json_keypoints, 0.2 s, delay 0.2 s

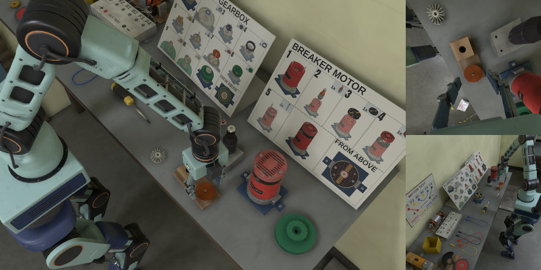R 324 -313 70, 0 -1 -100, 98 -18 0, 72. Base. Camera 16 -643 1005, 37 41 -84, 74 -67 0
{"arm": {"points": [323.5, -312.6, 189.8, 278.4, -304.8, 69.6, 369.2, -321.6, 69.9]}, "base": [0.0, 0.0, 0.000]}

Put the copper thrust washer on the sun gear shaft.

{"arm": {"points": [323.6, -311.1, 166.2, 278.4, -303.2, 46.1, 369.3, -320.1, 46.4]}, "base": [0.0, -0.2, 0.000]}
